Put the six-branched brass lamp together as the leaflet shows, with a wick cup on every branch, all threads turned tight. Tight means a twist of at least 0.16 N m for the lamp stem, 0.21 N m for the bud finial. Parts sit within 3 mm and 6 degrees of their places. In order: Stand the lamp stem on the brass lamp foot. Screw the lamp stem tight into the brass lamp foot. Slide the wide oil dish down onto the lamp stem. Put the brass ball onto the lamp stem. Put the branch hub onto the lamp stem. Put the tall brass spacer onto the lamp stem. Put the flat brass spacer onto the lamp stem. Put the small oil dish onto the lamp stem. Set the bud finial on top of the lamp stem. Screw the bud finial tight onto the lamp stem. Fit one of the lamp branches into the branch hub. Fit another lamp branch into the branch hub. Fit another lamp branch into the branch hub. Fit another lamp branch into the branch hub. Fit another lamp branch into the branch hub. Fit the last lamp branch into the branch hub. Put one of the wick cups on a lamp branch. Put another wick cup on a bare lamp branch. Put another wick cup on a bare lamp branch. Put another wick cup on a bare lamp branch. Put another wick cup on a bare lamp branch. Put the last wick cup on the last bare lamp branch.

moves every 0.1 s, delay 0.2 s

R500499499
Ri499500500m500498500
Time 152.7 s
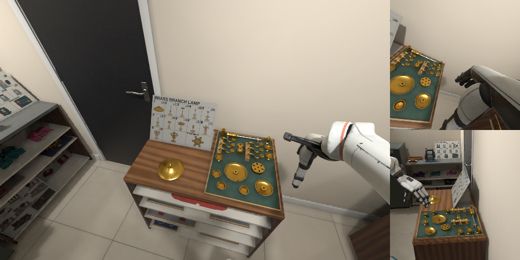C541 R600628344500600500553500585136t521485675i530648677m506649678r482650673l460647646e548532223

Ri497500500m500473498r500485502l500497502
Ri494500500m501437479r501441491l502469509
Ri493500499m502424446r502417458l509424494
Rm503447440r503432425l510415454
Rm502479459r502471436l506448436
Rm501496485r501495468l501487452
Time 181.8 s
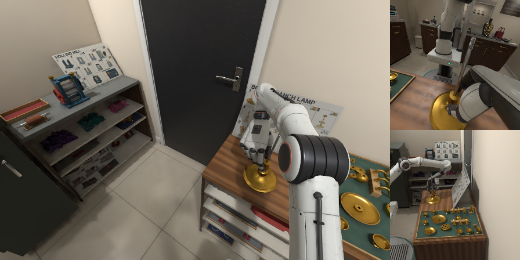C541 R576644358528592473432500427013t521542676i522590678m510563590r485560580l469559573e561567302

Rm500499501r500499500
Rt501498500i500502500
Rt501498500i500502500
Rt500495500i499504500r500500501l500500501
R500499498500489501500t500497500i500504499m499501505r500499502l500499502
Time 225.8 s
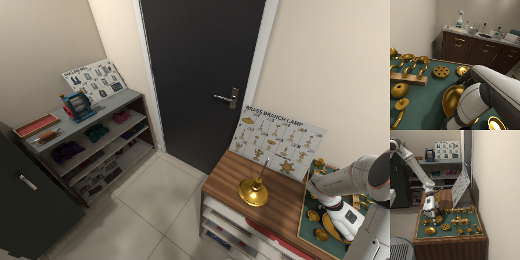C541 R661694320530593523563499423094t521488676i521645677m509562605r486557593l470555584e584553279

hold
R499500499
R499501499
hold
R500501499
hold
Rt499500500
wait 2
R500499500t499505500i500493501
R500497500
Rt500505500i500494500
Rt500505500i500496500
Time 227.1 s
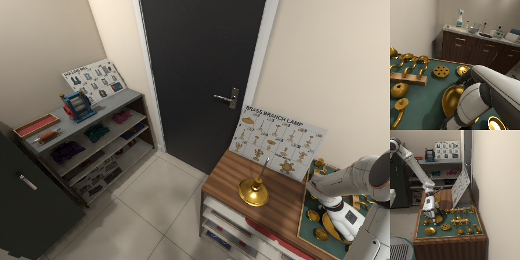C541 R661694320529593523563500423092t522488676i521643678m509562605r486557593l470555584e584552279

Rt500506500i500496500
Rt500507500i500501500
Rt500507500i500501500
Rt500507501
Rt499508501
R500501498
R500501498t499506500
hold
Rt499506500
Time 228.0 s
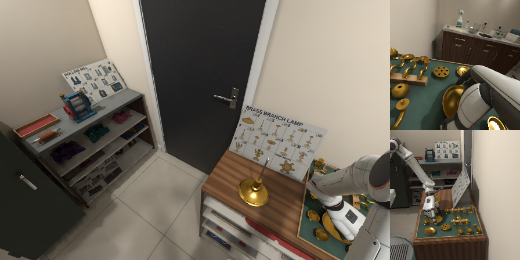C541 R661694321529593524563500423078t522500677i522637678m509562605r486557593l470555584e584552279

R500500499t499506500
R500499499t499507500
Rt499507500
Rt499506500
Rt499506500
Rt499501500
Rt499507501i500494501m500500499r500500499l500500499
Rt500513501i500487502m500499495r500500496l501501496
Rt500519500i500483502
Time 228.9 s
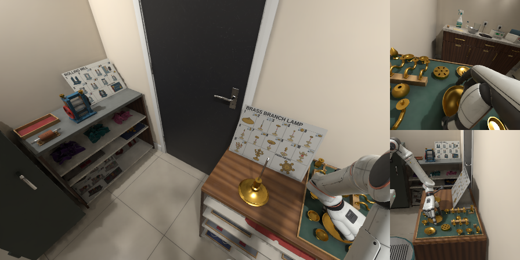C541 R661693321529593523563499423070t522508676i522637678m509562605r486557593l470555584e584552279

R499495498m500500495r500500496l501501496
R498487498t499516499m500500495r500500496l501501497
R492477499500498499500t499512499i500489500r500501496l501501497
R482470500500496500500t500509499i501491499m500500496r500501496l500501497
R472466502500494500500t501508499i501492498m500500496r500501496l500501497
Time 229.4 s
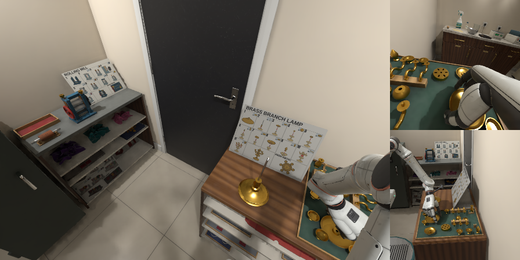C541 R660690320530593523564499423044t522526676i522620680m509561597r486557587l470557578e583551277

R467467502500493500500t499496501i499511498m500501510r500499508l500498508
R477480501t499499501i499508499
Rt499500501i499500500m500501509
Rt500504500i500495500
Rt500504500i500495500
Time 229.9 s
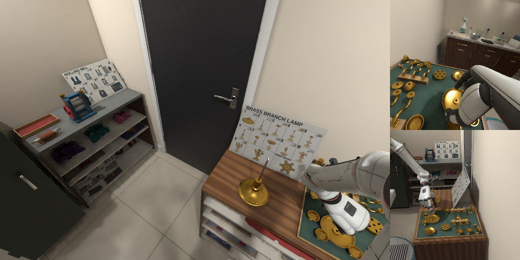C541 R648675321528592526570499429040t521530677i521621678m509562605r486557593l470555584e571541267

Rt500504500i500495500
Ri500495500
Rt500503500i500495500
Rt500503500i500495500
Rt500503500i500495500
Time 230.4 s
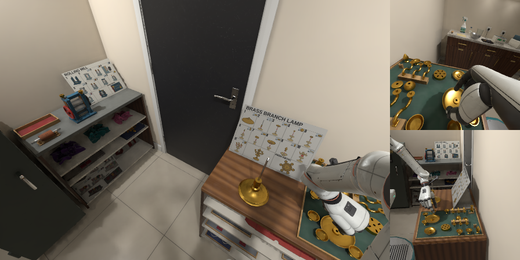C541 R648676321528593526570499429030t521535677i521611678m509562605r486557594l470556585e571541266

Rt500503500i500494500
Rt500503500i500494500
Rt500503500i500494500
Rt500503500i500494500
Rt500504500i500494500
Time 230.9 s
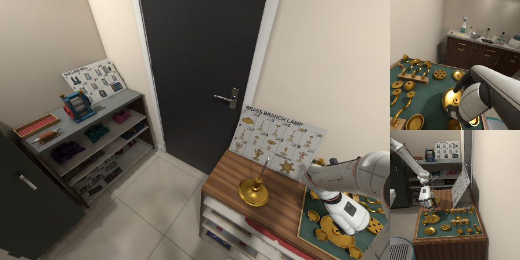C541 R648676321528593526570499429021t521540677i522603678m509562605r486557594l470556585e571541266

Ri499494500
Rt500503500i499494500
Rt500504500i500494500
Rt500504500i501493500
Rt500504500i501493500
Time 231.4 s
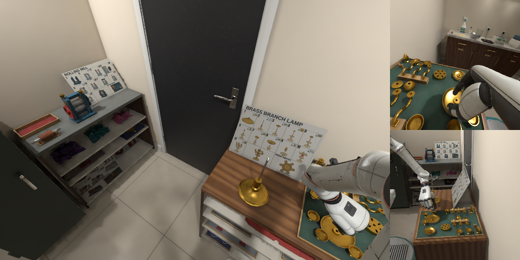C541 R648676321528593526570499429012t521545677i521594679m509562605r486557594l470556585e571541266

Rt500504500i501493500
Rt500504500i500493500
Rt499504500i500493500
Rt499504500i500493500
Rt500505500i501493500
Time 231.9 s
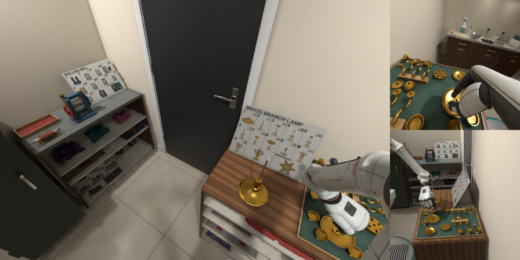C541 R648676321528593526570499429000t522551677i522583679m509562605r486557594l470556585e571541266

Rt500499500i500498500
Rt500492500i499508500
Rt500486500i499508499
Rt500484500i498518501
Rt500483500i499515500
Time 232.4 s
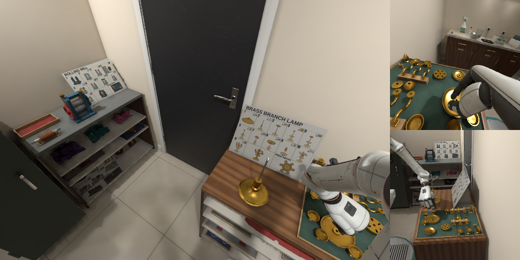C541 R648676321528593526570499429001t521550677i522581679m509562606r486557594l470556585e571541266

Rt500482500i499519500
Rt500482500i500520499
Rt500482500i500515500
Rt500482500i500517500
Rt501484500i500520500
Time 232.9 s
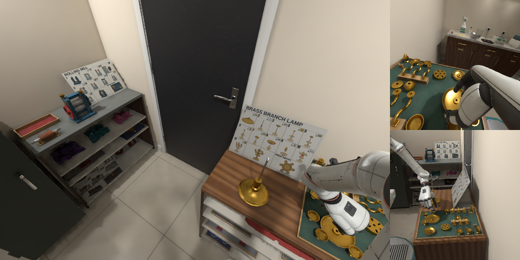C541 R648676321528593526570499429042t521522677i521609679m509562606r486557594l470556585e571541266

R500499499499499502500t500505499i500499499
R500498498497497505500t500505500i500497499
R501497496495495510500t500499499i500501499
R503497494493493516500t500488500i500513500
R505497494494490520500t500484500i500516500
